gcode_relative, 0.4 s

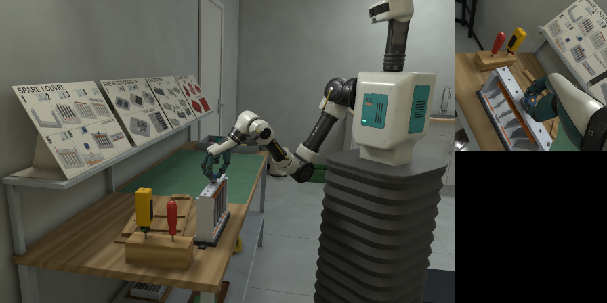R 474 -328 208, 10 -6 -99, 96 -27 12, 15, tips 15 35 123, 26 61 125, 5 69 126, -9 40 59, -19 35 60. Base. Camera 1118 667 580, -56 -80 -23, -82 57 2

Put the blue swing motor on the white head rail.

G91 G1 X0.0 Y0.5 Z-4.1 A-0.7 B0.4 C0.0 S0.2
